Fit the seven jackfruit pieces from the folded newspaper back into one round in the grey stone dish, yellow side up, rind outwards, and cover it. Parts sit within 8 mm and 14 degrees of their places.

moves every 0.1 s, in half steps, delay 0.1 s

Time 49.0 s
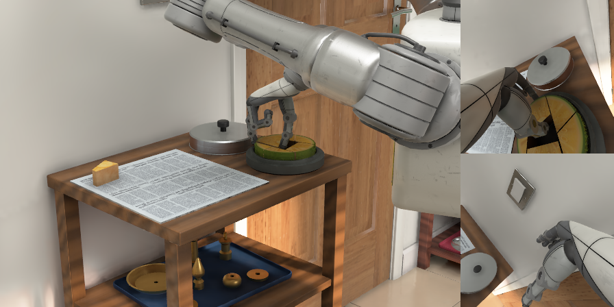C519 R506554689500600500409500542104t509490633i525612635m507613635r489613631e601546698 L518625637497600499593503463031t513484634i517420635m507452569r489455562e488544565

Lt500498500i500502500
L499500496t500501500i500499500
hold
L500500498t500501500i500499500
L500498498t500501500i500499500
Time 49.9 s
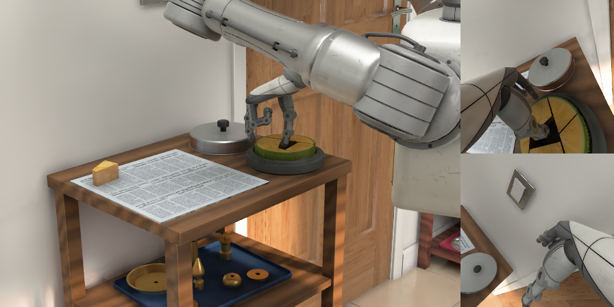C519 R506554689500600500409500542104t509490633i525612635m507613635r489613631e601546698 L517623637497600499593503463041t512489634i516413636m507452571r489455564e488543564

L502466498t499510500i500489500m500500506r500501506e501478494
L503478496t499506500m500500505e504484499
Lt500502500
L500496498r500500501
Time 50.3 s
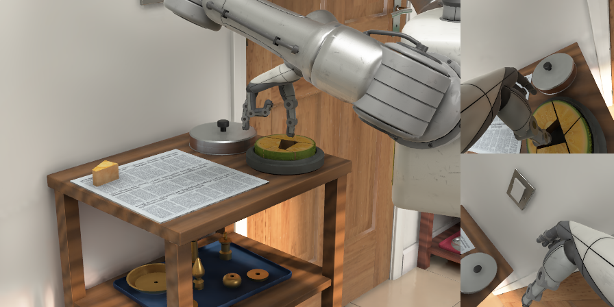C519 R506554689500600500409500542104t509490633i525612635m507613635r489613631e601546698 L518618637497600499593503463057t510500634i516400636m507453580r489456571e489539563

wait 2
Lt500501500i500498500
Lt499504500i500494500
Lt499508499i500491499
Lt499509499i500491499
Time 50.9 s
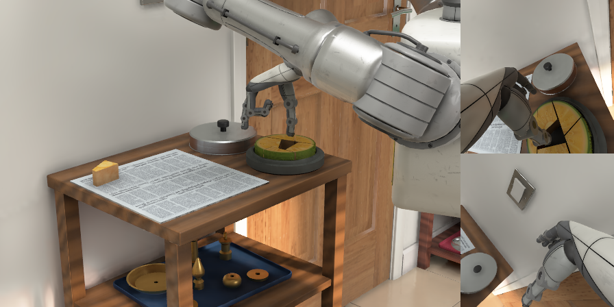C519 R506554689500600500409500542104t509490633i525612635m507613635r489613631e601546698 L517618637497600499593503463062t510502634i516395636m507453580r489456571e489539563

Lt499507499
hold
hold
hold
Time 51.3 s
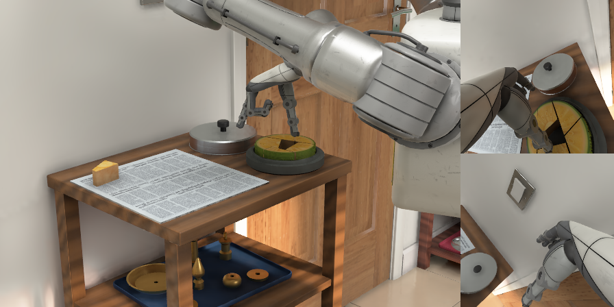C519 R506554689500600500409500542104t509490633i525612635m507613635r489613631e601546698 L517618637497600499593503463074t509510633i516388634m507453580r489456571e489539563

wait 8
L491494495t501495501i500507501
L477492489t501491501i500511501
L447492478500504498500t502489501i500512501
L420496466500506498500t502489500i500510500
L401498459500506498500t502490499i500510496
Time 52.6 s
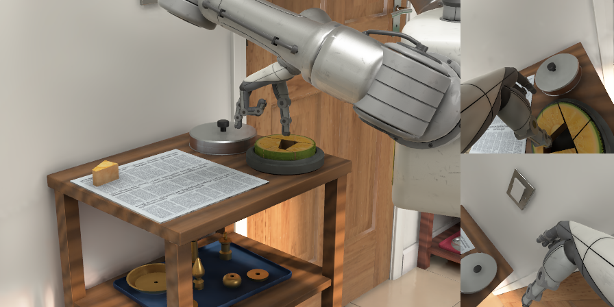C519 R506554689500600500409500541104t509490633i525612635m507613635r489613631e601546698 L510617635497600499592502461057t510500634i516400636m507453580r489456571e482538555

L395498458t502491496i500511493e445502421
L393498458500504500500t502491492i500510490e451502420
L393498458500506500500t502490490i500509492e454504416
L395498458502506498500t502490492i500509495e460508417
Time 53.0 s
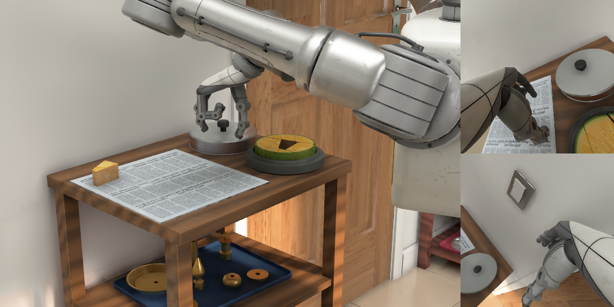C519 R506554689500600500409500541104t509490633i525612635m507613635r489613631e601546698 L488617626498600499591501458037t513487628i516415627m507453580r489456571e471539537

L393498458502506498500t502491495i500504498e465508420
L393500458500506500500t500499498i500503499
L393498458500506500500
L395500458500506500500t500502500i500501500
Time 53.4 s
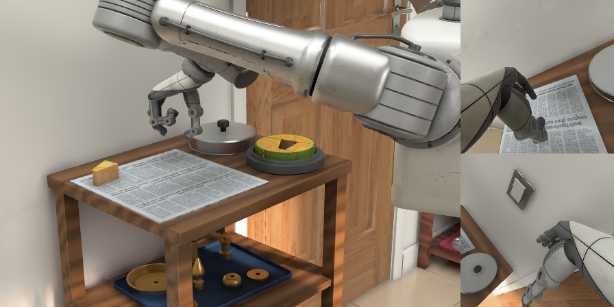C519 R506554688500600500409500541104t509490633i525612635m507613635r489613631e601546698 L465617618499600499589500454026t515479622i517421623m507453580r489456571e464540521

L393498458502504500500t500498500e485508437
L399504459502504498500t501496500
L408510464502504498500t500499500i500502500
L435516474500504500500t500496500i501506499m500500497r500500497
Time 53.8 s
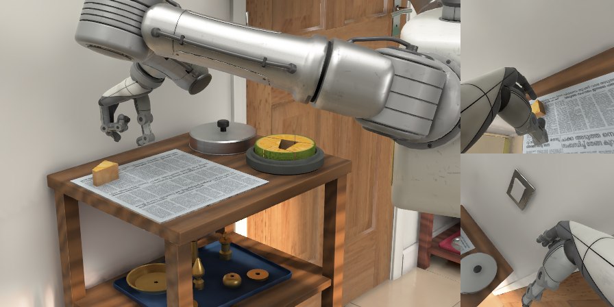C519 R506554688500600500409500541104t509490633i525612635m507613635r489613631e601546698 L445618610500600500587500451025t515479622i517422623m507453580r489456571e462541511

L464518483t500498500i500500501m500500501r500500501
L489510492i500498500m500500501r500500501
hold
hold
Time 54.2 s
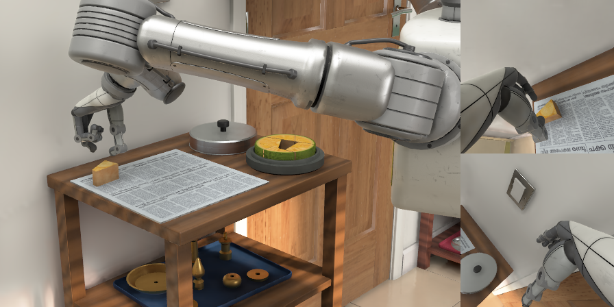C519 R506554689500600500409500542104t509490633i525612635m507613635r489613631e602546698 L436621607501600500586499449022t515476622i517423624m507453580r489456571e461545507

L500498498
hold
L500504498502500500500
L502512498
L502524498
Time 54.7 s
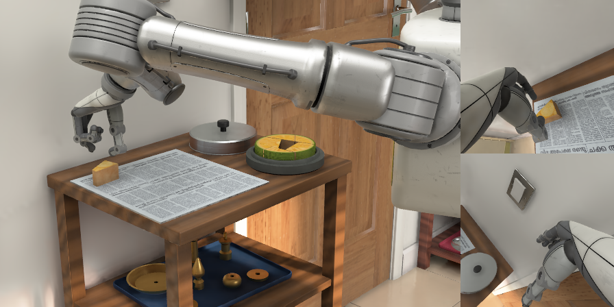C519 R506554689500600500409500542104t509490633i525612635m507613635r489613631e601546698 L436621607500600500586500449022t515476622i517422623m507453580r489456571e461545507

L500534498500500502500
L500530498e497522508
L501520496e499512508
hold
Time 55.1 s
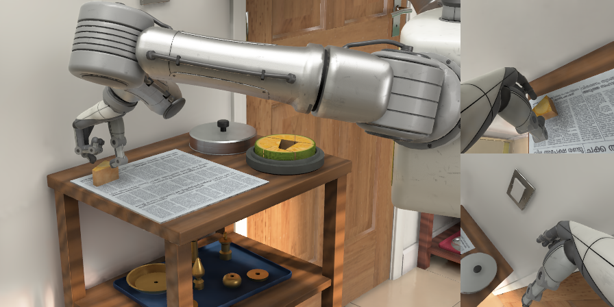C519 R506554689500600500409500542104t509490633i525612635m507613635r489613631e601546698 L436628607500600500586500449022t515476622i517422623m507453580r489456571e460550508

hold
hold
Lt500497500i500503500
Lt501493500i500506500
Lt502490500i501509500
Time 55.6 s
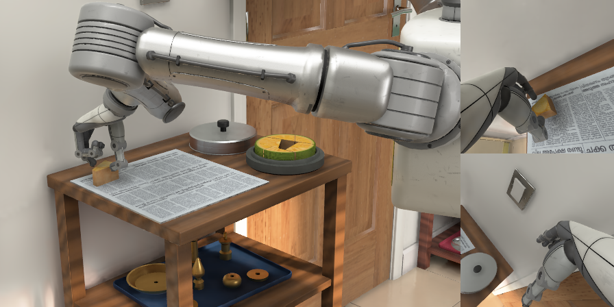C519 R506554689500600500409500542104t509490633i525612635m507613635r489613631e601546698 L436629607500600500586500449020t516475622i517424623m507453580r489456571e460550508

Lt502489500i501511500
Lt500499500i500501500
Lt500498499i501503499m500500498r500500498
Lt500497498i501504497m500500496r500500497
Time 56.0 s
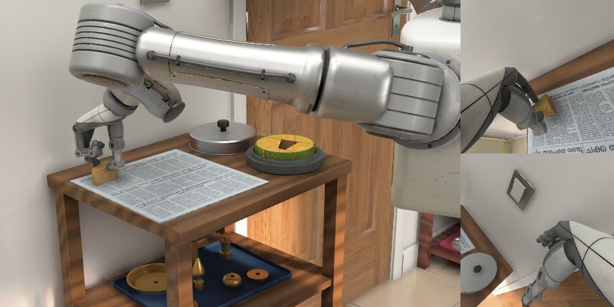C519 R506554689500600500409500542104t509490633i525612635m507613635r489613631e601546698 L436629607500600500586500449011t517468622i518429624m507453580r489456571e460550508

Lt501495499i501505498r500500497
Lt500495499m500500497r500500497
Lt500495499m500500497r500500497
Lt500496499m500500497r500500497
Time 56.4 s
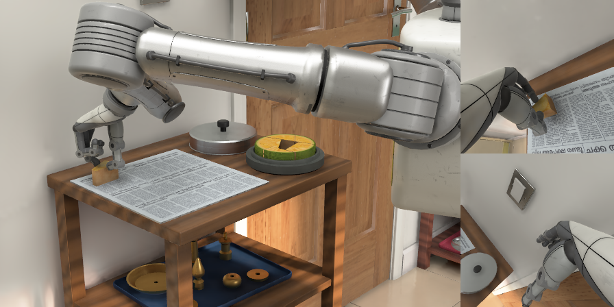C519 R506554689500600500409500542104t509490633i525612635m507613635r489613631e601546698 L436629607500600500586500449009t517467622i518431623m507453576r489456567e460550508

Lt500496499m500500497r500500497
Lt500496499m500500497r500499497
hold
Lt500496499m500499498r500499498
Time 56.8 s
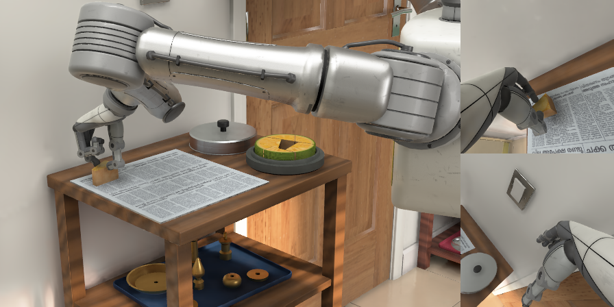C519 R506554689500600500409500542104t509490633i525612635m507613635r489613631e601546698 L436629607500600500586500449009t517467622i518431623m507453572r489456563e460550508

L500494498
L500488498
L500480498
L502472498r500499500
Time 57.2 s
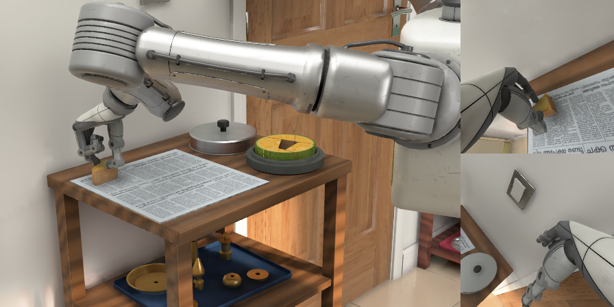C519 R506554689500600500409500542104t509490633i525612635m507613635r489613631e601546698 L436627607500600500586500449008t517466622i519432623m507452570r489455562e460549507

L508458499
L522440501
L545440509500498500500i500503499e510458512
L574462519500496500500t500497499i500504499e512466530
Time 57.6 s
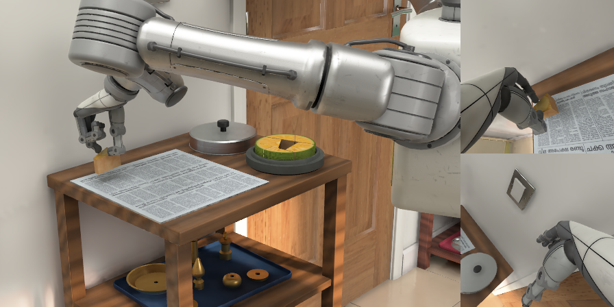C519 R506554689500600500409500542104t509490633i525612635m507613635r489613631e601546698 L437620607500600500586501449008t517466622i519432623m507452570r489454562e461544507

L594486524500496500500
L603496525500496498500t500496499
L603498525500496498500t500496499
L605498525t500496499e517490563
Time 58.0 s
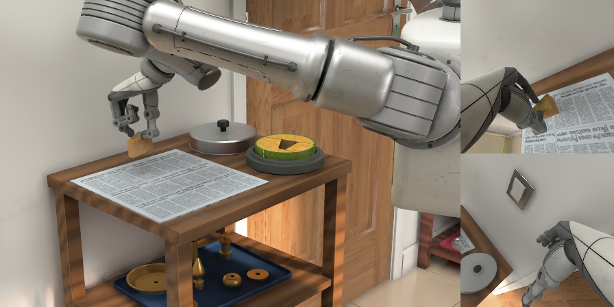C519 R506554689500600500409500542104t509490633i525612635m507613635r489613631e601546698 L455615612500600501588501452007t517466622i518432623m507452570r489454562e463539513

L605498525498496500500t500496499m500500499
L605498525498496500500
L605498525500496500500
L603498525500496500500e530494573
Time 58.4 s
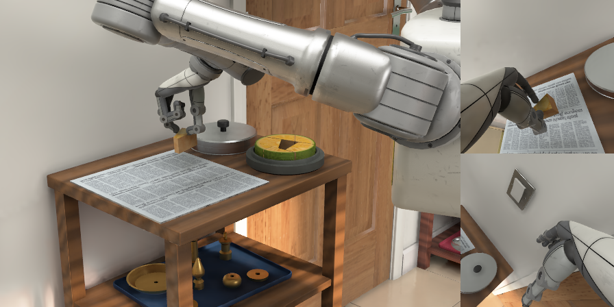C519 R506554689500600500409500542104t509490633i525612635m507613635r489613631e601546698 L480615619500600500589500455007t517465622i518432623m507452569r489454562e468537530

L603498525e537490576
L603498525500496500500
L605498525500496498500
L605498525500496498500
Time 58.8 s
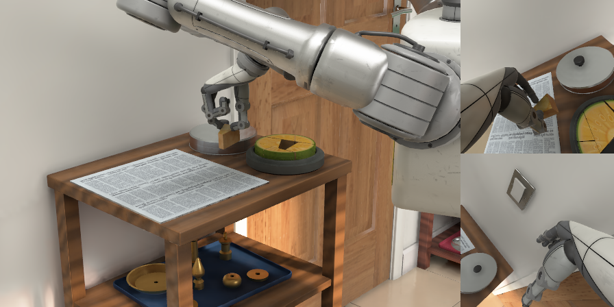C519 R506554689500600500409500542104t509490633i525612635m507613635r489613631e601546698 L499615624499600500590501457007t517465622i518432623m507452569r489454562e474536542

L601498525
L596500522500496500500e556498571
L576504517
L547506509
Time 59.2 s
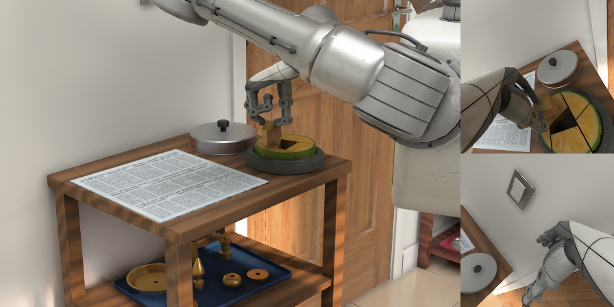C519 R506554689500600500409500542104t509490633i525612635m507613635r489613631e601546698 L520615630500600500592500460007t517465622i518432623m507452569r489454562e485536558

L522506503
L506502499
hold
hold
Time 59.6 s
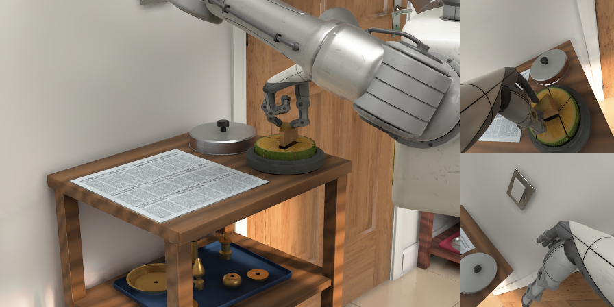C519 R506554688500600500409500542104t509490633i525612635m507613635r489613631e601546698 L527616631500600500592500460007t517465622i518432623m507452569r489454562e489536563

hold
L503498494497498508500
L505498493492496513500
L505506493494496511500
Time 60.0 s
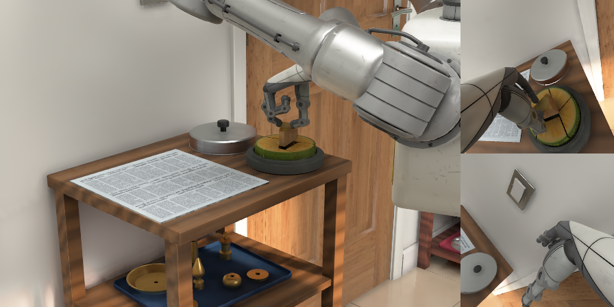C519 R506554688500600500409500542104t509490633i525612635m507613635r489613631e601546698 L527616631497600499592503461007t517465622i518432623m507452569r489454562e492535565

L503516496
L501524496
L501524496
L501522496
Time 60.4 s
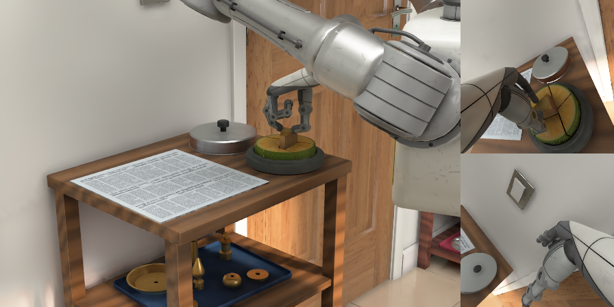C519 R506554689500600500409500542104t509490633i525612635m507613635r489613631e601546698 L527620631493600497592505462007t517465622i518432623m507452569r489454562e493537567

L502518498
L502514498t500496499i501505498
L500510498t499496499
Lt500496499
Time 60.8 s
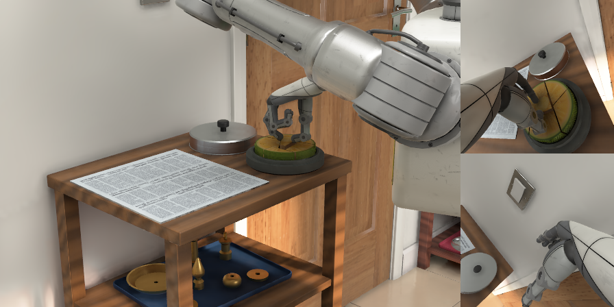C519 R506554689500600500409500542104t509490633i525612635m507613635r489613631e601546698 L527624631493600497592505462007t517466622i518432623m507452569r489454562e493540568

Lt500496499
Lt500496499
Lt500495499
Lt500496499i501503499
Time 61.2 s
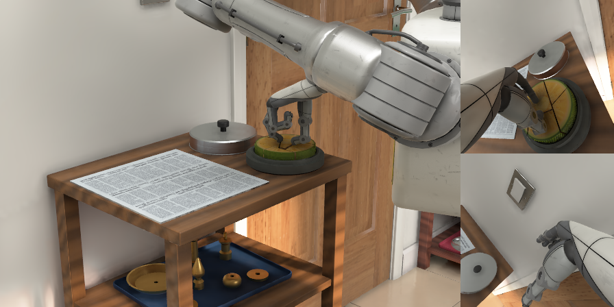C519 R506554689500600500409500542104t509490633i525612635m507613635r489613631e601546698 L527625631493600497592505462007t517466622i518433623m507452569r489454562e493540568

Lt500499500i500501500
L500500498t500501500i500499500
L500502498
Lt500503500i500498500m500500502r500501501
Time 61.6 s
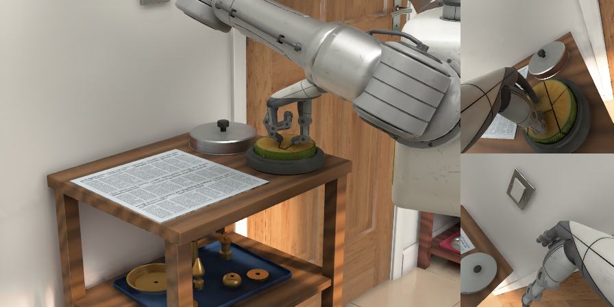C519 R506554689500600500409500542104t509490633i525612635m507613635r489613631e601546698 L527625631493600497592505462008t517466622i518432623m507452569r489454562e493541568

L502498498t499505500i499495500m500501504r500501503
L502492498t499507500i499494500m500501505r500501504
L501480496t498511500i499491500m500501506r500501505
L498468498t498511500i499490500m500500505r500501505e503478494
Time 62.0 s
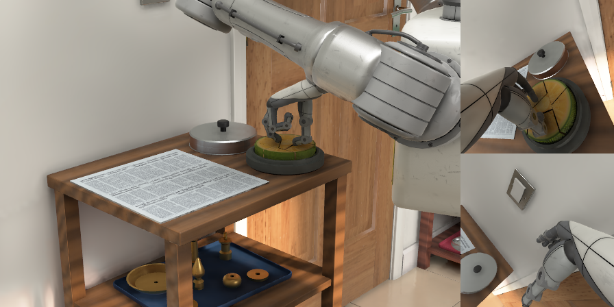C519 R506554689500600500409500542104t509490633i525612635m507613635r489613631e601546698 L527624631493600497592505462016t516472622i518427623m507453574r489455565e493540568

L491452507m500500505r500501504
L479444521r500500503
L460458541500500498500t500501500r500500502
L439482560501500496500m500500501
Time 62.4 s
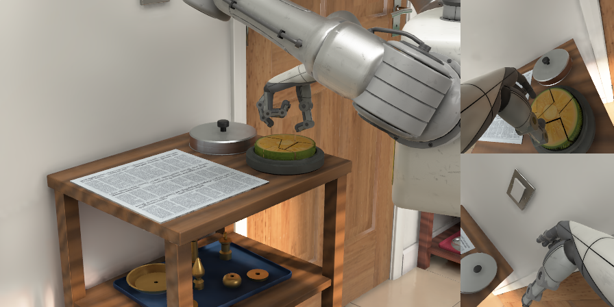C519 R506554688500600500409500542104t509490633i525612635m507613635r489613631e601546698 L525616633493600497592505462029t515481622i517418623m507453579r489456570e493535566

L429496570503500494500
L425498574e495522503
L425498574505502497500e503522510
L425500572505502497500
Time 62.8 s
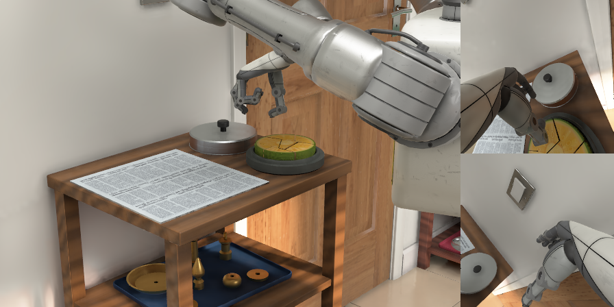C519 R506554689500600500409500542104t509490633i525612635m507613635r489613631e601546698 L511614647497600497593502462029t515481622i517418623m507453580r489456571e491538565

L430510567505500497500
L441522558504500499500
L462524537
L481522517504500501500
